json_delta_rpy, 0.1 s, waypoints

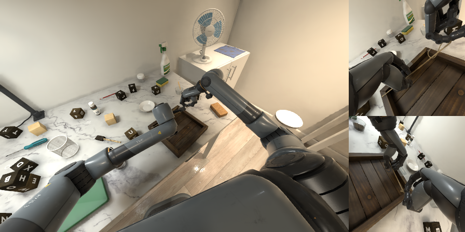R 558 -267 106, -1 0 -100, 59 81 -1, 0, tips 18 38 108, 24 50 109, 6 45 63, -14 43 56. L 541 -136 58, 2 -20 -98, -100 -9 0, 13, tips 17 -32 123, 25 -62 125, 6 -61 125, -14 -61 121. Base. Head -20 50. Camera 123 -27 592, 61 -22 -76, -34 -94 0

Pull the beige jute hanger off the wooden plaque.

{"right": {"position": {"x": 0.0, "y": -0.2, "z": 0.0}, "grip": 0.01, "thumb": {"thumb_x": 0.9, "thumb_y": 4.7, "thumb_z": -2.0}, "index": {"index_x": 0.0, "index_y": -4.4, "index_z": -2.8}, "middle": {"middle_x": 0.0, "middle_y": -1.0, "middle_z": 1.4}, "ring": {"ring_x": 0.1, "ring_y": -0.2, "ring_z": 0.3}}, "left": {"position": {"x": 0.0, "y": -0.1, "z": 0.0}, "rotation": {"roll": 0.1, "pitch": 0.4, "yaw": -0.1}, "grip": 0.04, "thumb": {"thumb_x": 0.0, "thumb_y": -4.0, "thumb_z": 0.0}, "index": {"index_x": -1.0, "index_y": 6.0, "index_z": 0.0}, "middle": {"middle_x": 0.0, "middle_y": 4.5, "middle_z": 0.2}, "ring": {"ring_x": 0.0, "ring_y": 5.0, "ring_z": 0.0}}}
